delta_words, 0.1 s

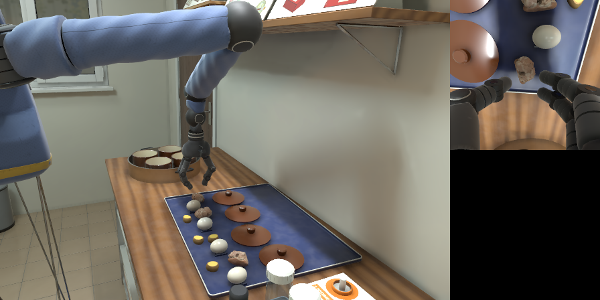R -105 512 1234, 0 100 0, -93 0 -36, 42, tips 0 -33 177, 15 32 178, -15 32 179. Base. Camera 599, 0 29 96, 100 -2 0

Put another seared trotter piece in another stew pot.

R right 2 down 20 near 6 ccw 6 open 11t500493500i500507500m500506500 B500500500
